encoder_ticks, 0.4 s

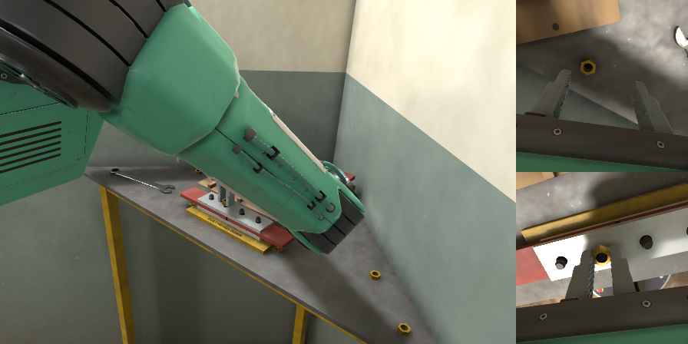R joints 46 11 -69 88 -134 96 72, 522 28 916, -1 0 -100, -9 -100 0, 18. L joints 63 39 -86 78 -108 74 -71, 641 275 907, 0 0 -100, -93 38 0, 68. Torso joints 813. Base. Camera -83 -532 1403, 71 55 -45, 63 -78 4
2567,2170,1260,3048,525,3141,2862,18,2766,2497,1074,2939,816,2885,1235,68,813,0,0,2048

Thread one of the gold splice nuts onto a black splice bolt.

2536,2158,1302,3047,487,3163,3437,14,2767,2497,1074,2939,816,2886,1235,68,813,0,0,2048
